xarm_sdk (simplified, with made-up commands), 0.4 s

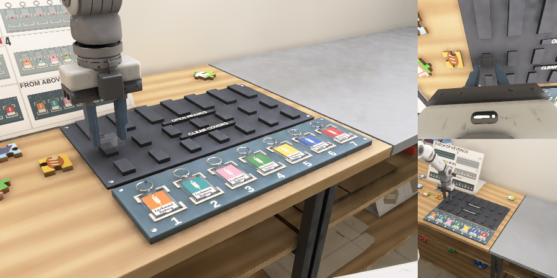R 566 218 29, 0 0 -100, 36 -93 0, 34. Camera 0 197 317, 85 -23 -47, -24 -97 2
arm.set_servo_cartesian([565.7, 217.7, 28.7, -179.9, 0.2, 21.3])
arm.set_gripper_position(266)

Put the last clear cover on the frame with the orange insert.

arm.set_servo_cartesian([494.5, 189.3, 36.4, -179.9, 0.1, 21.3])
arm.set_gripper_position(259)
